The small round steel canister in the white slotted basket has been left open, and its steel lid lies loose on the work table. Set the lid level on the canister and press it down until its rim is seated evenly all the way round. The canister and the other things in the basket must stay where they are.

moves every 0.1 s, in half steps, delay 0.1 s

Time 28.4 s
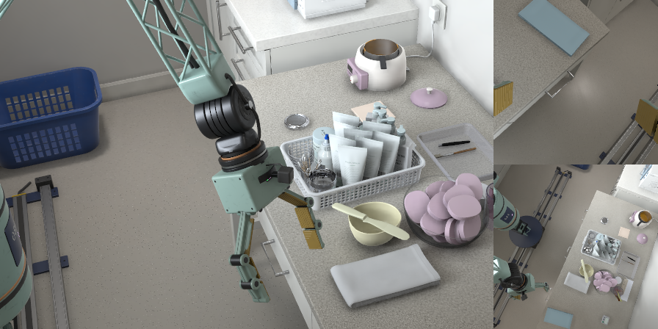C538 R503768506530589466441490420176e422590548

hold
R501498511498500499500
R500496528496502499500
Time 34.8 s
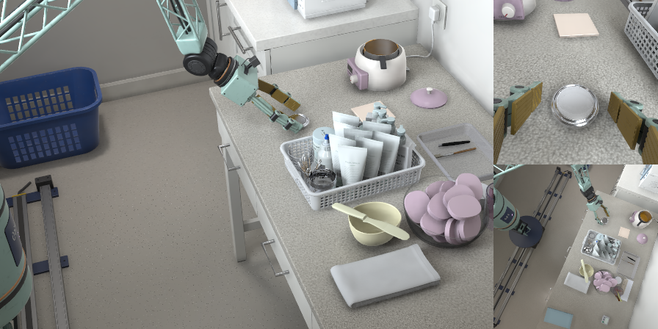C538 R514828726576565501501500400105e419664690

hold
R500500500500500500460
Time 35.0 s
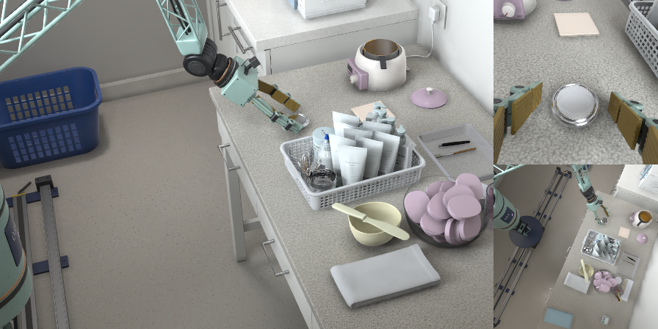C538 R513828726576565501502500400105e420664690

R500500500500500500460
R500500500500500500460
R500500500500500500460
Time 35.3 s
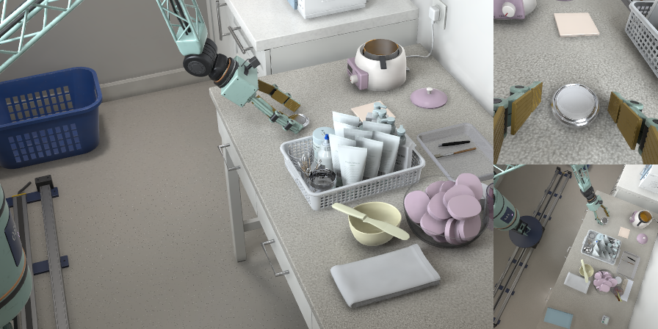C538 R513828726576565501502500400104e420664690

R500500500500500500468
hold
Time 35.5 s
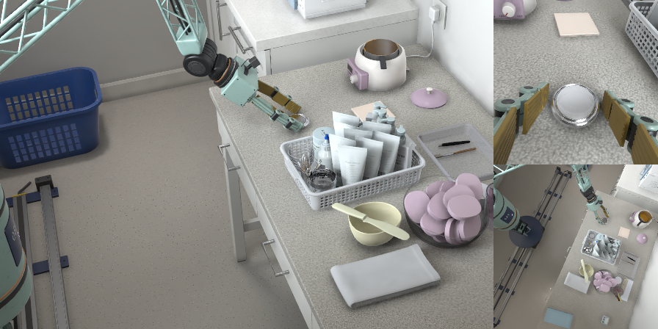C538 R513828726576565501502500400085e420664690

hold
hold
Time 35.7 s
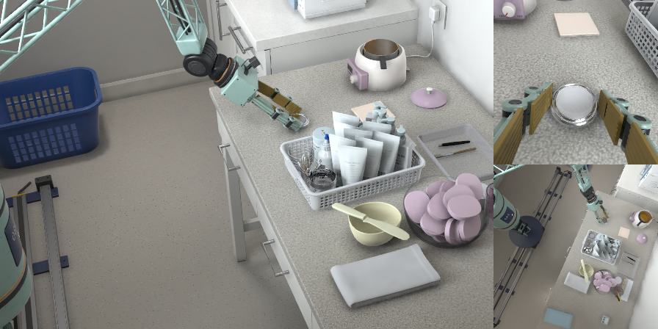C538 R513828726576565501502500400073e420664690

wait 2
R500490497
R498476496
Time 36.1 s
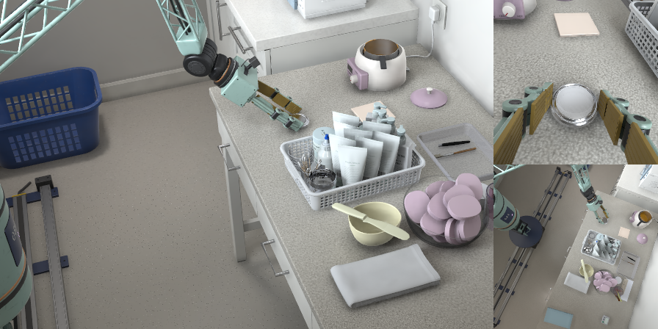C538 R513828726576565501502500400073e420664691

R496456489
R491440480
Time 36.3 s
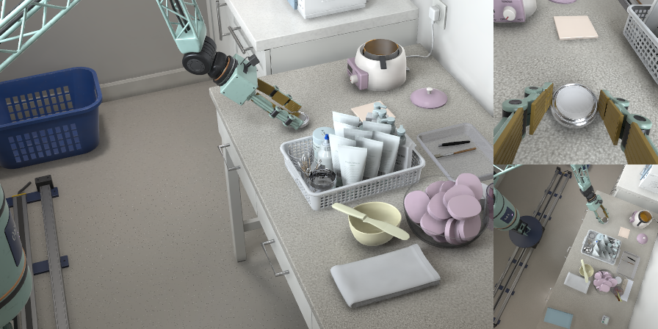C538 R513825725576565501502500400073e419662690

R483428458499506502500
R475422439499512502500
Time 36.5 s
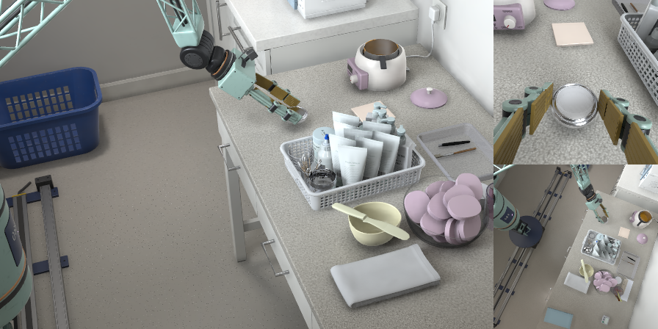C538 R512820724576565502502500400073e418656688

R471428425499518502500
R469438415497522500500
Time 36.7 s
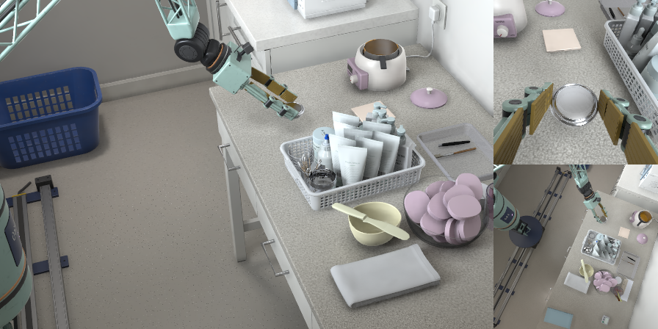C538 R509810715576565499498501400073e417647685

R469450408497526500500
R470458403497528500500
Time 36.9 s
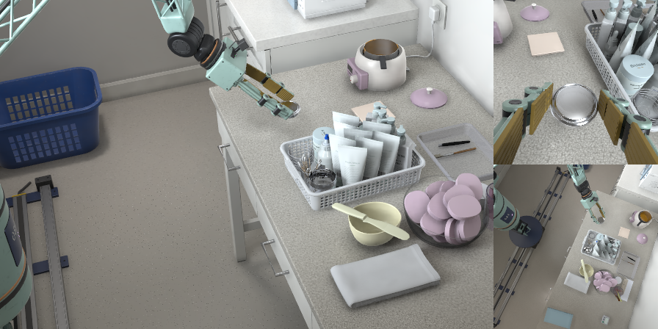C538 R506804706575566494491501400073e415639681

R473466398497530500500
R474472396496530499500
